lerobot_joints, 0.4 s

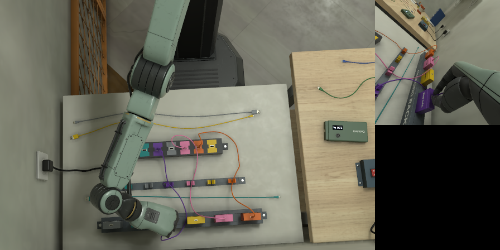R joints 24 41 43 49 -81 -107, 726 -114 968, 25 10 -96, 29 94 18, 0, tips 18 48 147, 22 68 150, 8 54 76, -13 52 67. Torso joints 816. Base. Camera 686 -52 2269, -20 1 -98, 5 100 0
{"j1.pos": 24.5, "j2.pos": 40.6, "j3.pos": 42.6, "j4.pos": 49.0, "j5.pos": -81.3, "j6.pos": -107.5, "grip.pos": 0, "thumb_x.pos": 17.5, "thumb_y.pos": 47.5, "thumb_z.pos": 147.1, "index_x.pos": 21.7, "index_y.pos": 67.7, "index_z.pos": 149.8, "middle_x.pos": 8.1, "middle_y.pos": 53.9, "middle_z.pos": 76.0, "ring_x.pos": -13.4, "ring_y.pos": 52.2, "ring_z.pos": 67.2, "t1.pos": 816.5, "forward.pos": 0.0, "left.pos": 0.0, "turn_left.pos": 0.0}

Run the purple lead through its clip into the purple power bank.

{"j1.pos": 24.4, "j2.pos": 40.6, "j3.pos": 42.6, "j4.pos": 48.8, "j5.pos": -81.2, "j6.pos": -107.4, "grip.pos": 0, "thumb_x.pos": 20.5, "thumb_y.pos": 60.3, "thumb_z.pos": 143.1, "index_x.pos": 24.7, "index_y.pos": 52.7, "index_z.pos": 143.8, "middle_x.pos": 8.1, "middle_y.pos": 53.4, "middle_z.pos": 76.5, "ring_x.pos": -13.4, "ring_y.pos": 51.4, "ring_z.pos": 67.5, "t1.pos": 816.2, "forward.pos": 0.1, "left.pos": 0.0, "turn_left.pos": 0.0}
